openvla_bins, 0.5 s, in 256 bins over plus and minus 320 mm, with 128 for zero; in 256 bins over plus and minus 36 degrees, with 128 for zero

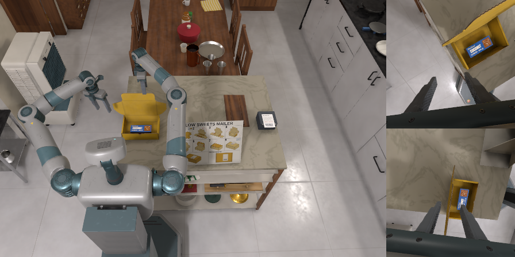R -300 -245 1755, -3 60 80, 3 80 -60, 50. L -554 -122 1755, 9 58 81, 94 22 -27, 74. Base. Camera 1637, 3 -57 -82

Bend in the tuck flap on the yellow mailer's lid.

127 140 146 130 126 127 0 135 108 144 128 149 142 147 128 128 128
